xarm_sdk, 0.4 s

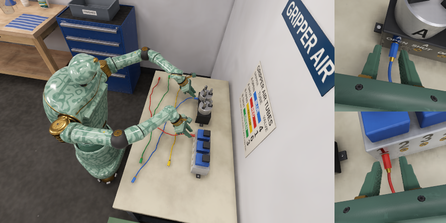R 759 -49 83, 64 -3 -76, -4 -100 0, 31. L 752 276 83, 66 3 -75, 7 -100 1, 30. Base. Camera 685 -612 1004, -8 60 -80, 98 19 5
right.set_servo_cartesian([758.8, -48.8, 83.4, 179.8, -40.1, -2.1])
right.set_gripper_position(236)
left.set_servo_cartesian([751.9, 276.5, 83.1, 179.0, -41.3, 4.5])
left.set_gripper_position(233)
base.move(0.0, 0.0, 0.0)

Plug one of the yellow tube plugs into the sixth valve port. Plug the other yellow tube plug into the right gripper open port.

right.set_servo_cartesian([754.4, -105.3, 93.1, 179.2, -40.4, -25.4])
left.set_servo_cartesian([747.4, 346.5, 92.1, 178.9, -41.2, 27.8])
